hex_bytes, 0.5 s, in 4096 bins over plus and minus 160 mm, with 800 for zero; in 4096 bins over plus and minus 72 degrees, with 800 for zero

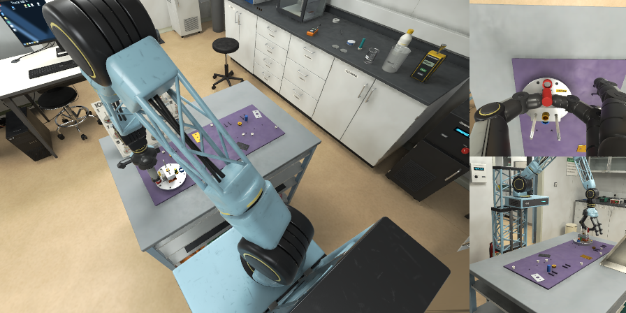R -367 815 524, 0 100 0, -53 0 84, 12, tips 0 -20 157, 30 95 176, 0 15 159, -30 95 176. Base. Camera 913, 0 80 61, 100 0 0

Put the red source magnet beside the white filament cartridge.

8087FA87E800800800FFF800800800800800800800800800800800800800800800
